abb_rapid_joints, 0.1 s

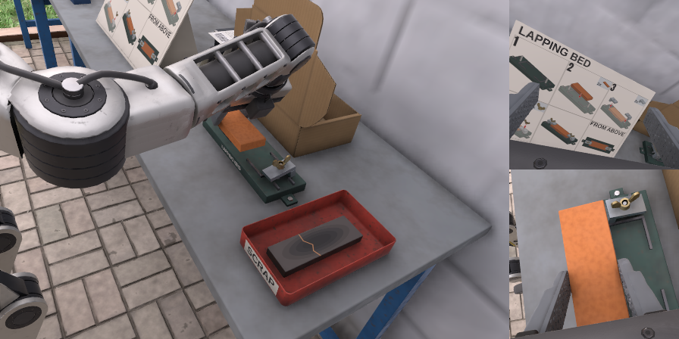R joints 68 52 -63 71 -75 83 -71, 527 -285 962, 4 52 -85, 100 -9 0, 50. L joints 17 74 20 135 69 -68 -129, 439 304 1221, 91 -21 -37, -9 -95 32, 110. Torso joints 437. Camera 174 -745 1335, 52 55 -65, 80 -59 14
T_ROB_R: MoveAbsJ [68.1,52.4,-63.5,70.5,-75.4,83.3,-71.2], vmax, fine, tool0;
T_ROB_R: g_MoveTo 49.6;
T_ROB_L: MoveAbsJ [16.6,73.6,19.7,135.3,68.6,-68.3,-128.6], vmax, fine, tool0;
T_ROB_L: g_MoveTo 110.0;
Set_torso [436.7];

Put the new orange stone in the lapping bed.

T_ROB_R: MoveAbsJ [70.3,48.7,-65.2,65.0,-78.0,85.1,-71.4], vmax, fine, tool0;
T_ROB_R: g_MoveTo 39.4;
T_ROB_L: MoveAbsJ [16.5,73.5,19.7,135.2,68.5,-68.2,-128.8], vmax, fine, tool0;
